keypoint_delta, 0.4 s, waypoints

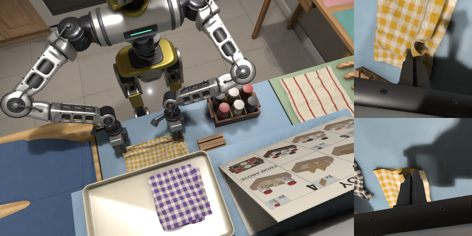R -279 1000 274, 12 91 -40, -26 42 87, 2. L -48 999 328, 4 90 -43, -30 42 86, 3. Base. Camera 1849, -4 92 39, 100 4 0

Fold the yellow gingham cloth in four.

R500503502498503504500499496 L501503501500499496498503504 B499500500
